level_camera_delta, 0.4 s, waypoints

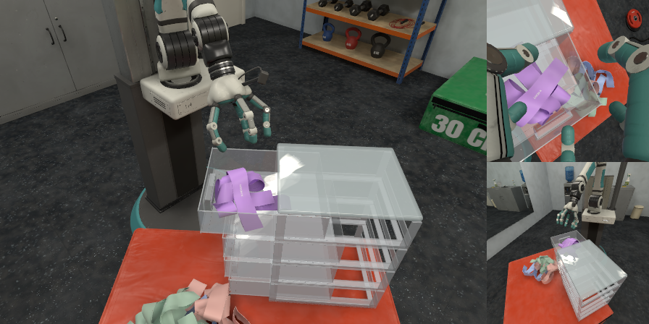R -4 470 633, 28 80 -53, -96 19 -23, 105, tips 0 -61 147, 58 -19 147, 36 49 147, -36 49 147, -58 -19 147. Camera 1464, 0 65 76, 100 0 0

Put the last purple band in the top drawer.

R500490499499500500499t500499500i500500499m500500500r500500500l500500500
